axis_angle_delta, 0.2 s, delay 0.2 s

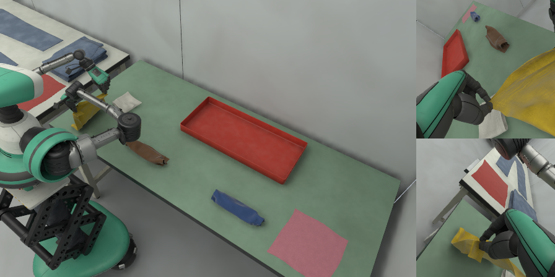R 343 158 159, 13 1 -99, 1 100 1, 0, tips 13 40 125, 17 52 126, 6 45 63, -10 43 56, -22 42 51. L 533 151 151, 12 -1 -99, 1 100 -1, 0, tips 16 -41 122, 17 -54 124, 7 -45 63, -10 -43 56, -22 -42 51. Base. Camera -218 -1026 1274, 55 36 -76, 58 -82 3

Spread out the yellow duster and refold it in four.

right position: 0.1 2.2 2.6; rotation: 0.39 0.91 -0.10 0.1; thumb: 0.7 4.0 -2.3; index: 0.8 -3.9 -2.4; middle: 0.0 0.0 0.0; ring: 0.0 0.0 0.0; little: 0.0 0.0 0.0
left position: 0.6 2.4 2.9; rotation: 0.60 -0.66 0.45 0.1; thumb: 0.4 -3.0 -1.6; index: 0.6 3.0 -1.8; middle: 0.0 0.0 0.0; ring: 0.0 0.0 0.0; little: 0.0 0.0 0.0
base: 0.0 0.0 0.0
